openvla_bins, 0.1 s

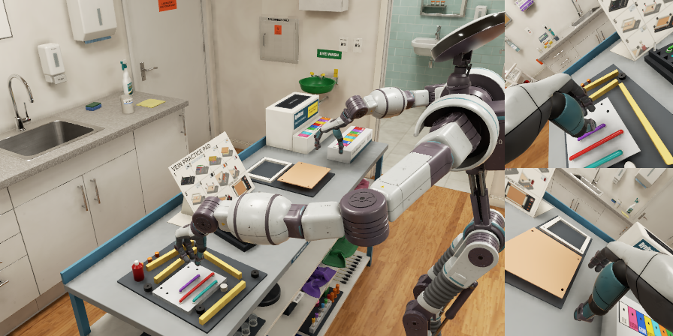R 375 -97 2198, 3 90 44, -85 -21 49, 100, tips 22 -2 153, 30 119 155, 6 119 154. L -195 300 1487, 4 90 44, 80 24 -55, 16, tips 21 -40 153, 34 -76 155, 9 -76 154. Base. Camera 1023, -3 -90 -44

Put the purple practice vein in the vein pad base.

128 128 128 128 128 128 215 128 128 128 128 128 128 128 128 128 125 138 125 130 127 127 34 128 128 128 128 128 128 128 128 128 128 128 128
